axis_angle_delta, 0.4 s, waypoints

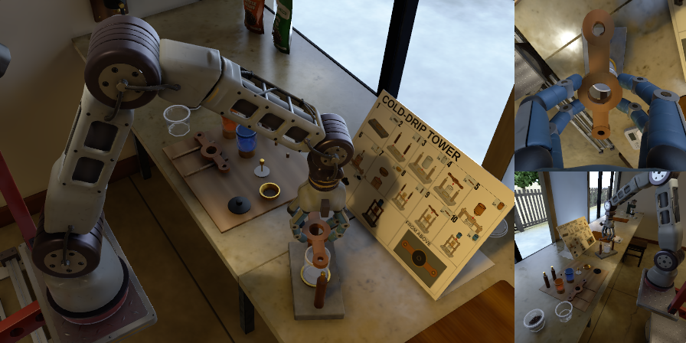R 761 -207 181, -1 2 -100, 88 -48 -2, 42, tips 19 -29 146, 18 29 146, -18 28 146, -18 -29 146. Base. Camera 279 -761 1089, 36 60 -71, 85 -52 0

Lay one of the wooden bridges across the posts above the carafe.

position: 0.2 -1.3 -0.7; rotation: -0.79 0.16 -0.58 0.6; gripper: 2.8; thumb: 0.0 2.2 -0.7; index: 0.0 -3.2 -1.1; middle: 0.0 -3.2 -1.2; ring: 0.0 3.2 -1.2
base: 0.0 0.1 0.0
